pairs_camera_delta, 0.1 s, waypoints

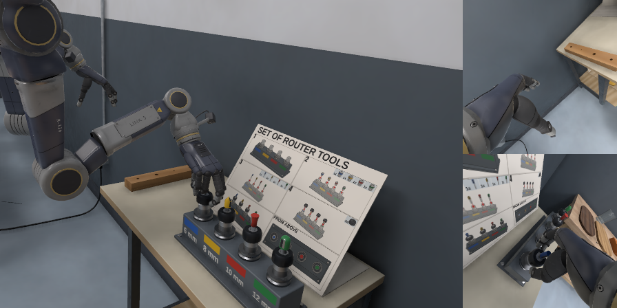R -65 104 871, -11 93 34, 75 30 -59, 47, tips 16 16 124, 23 78 125, 7 78 126, -10 40 63, -22 40 57. L -486 -182 1266, -11 94 34, -89 6 -46, 96, tips 15 12 123, 21 -106 124, 4 -106 125, -13 -107 122, -28 -104 102. Base. Camera 529, 11 -93 -34

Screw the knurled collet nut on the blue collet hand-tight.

R: position x=+0 y=-1 z=+0 rotation rx=+1.8 ry=-14.9 rz=-5.5 grip=+1 thumb thumb_x=+0 thumb_y=-1 thumb_z=+0 index index_x=+0 index_y=+0 index_z=+0 middle middle_x=+0 middle_y=+0 middle_z=+0 ring ring_x=+0 ring_y=+0 ring_z=+1 little little_x=+0 little_y=+0 little_z=+1 | L: position x=+0 y=+0 z=+0 rotation rx=+0.1 ry=+0.0 rz=+0.0 | base forward=+0 left=+0 turn_left=+0.0
